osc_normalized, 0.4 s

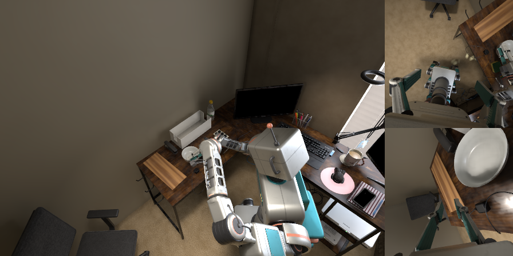R 569 -344 134, 78 21 -59, -54 -27 -80, 34. L 419 -11 425, 0 0 -100, 0 -100 0, 144. Camera 412 604 1462, 9 -69 -72, -100 -7 -6

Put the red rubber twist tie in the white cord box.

[-0.343, -0.468, 0.014, -0.135, 0.355, 0.189, 0.72, 0.000, 0.000, 0.000, 0.000, 0.000, 0.000, -1.00]
